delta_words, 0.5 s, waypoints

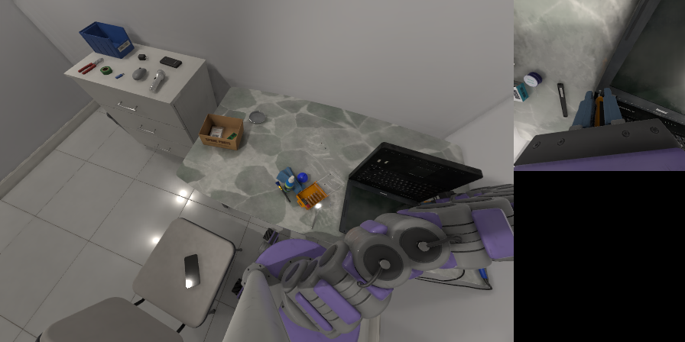R 756 739 203, 9 97 21, -97 13 -19, 19. Base. Camera 797, 0 89 45, 100 0 0

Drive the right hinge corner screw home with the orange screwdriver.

R left 2 down 9 away 1 tipaway 1 cw 19 tipleft 4 close 19 B500500500
